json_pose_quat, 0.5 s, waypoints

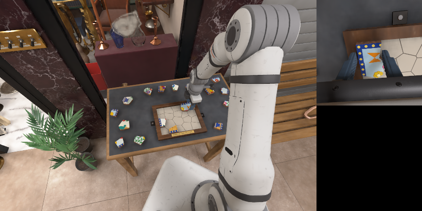R 487 225 44, 1 0 -100, -80 -60 -1, 46. Base. Head 26 57. Camera -13 181 739, 49 24 -84, 44 -90 0
{"arm": {"position": [0.487, 0.225, 0.044], "rotation": [0.003, -0.895, 0.447, -0.004], "gripper": 0.046}, "base": [0.000, 0.000, 0.000], "head": [0.460, 0.988]}

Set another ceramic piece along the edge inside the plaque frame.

{"arm": {"position": [0.487, 0.225, 0.052], "rotation": [0.003, -0.894, 0.449, -0.004], "gripper": 0.048}, "head": [0.457, 0.988]}
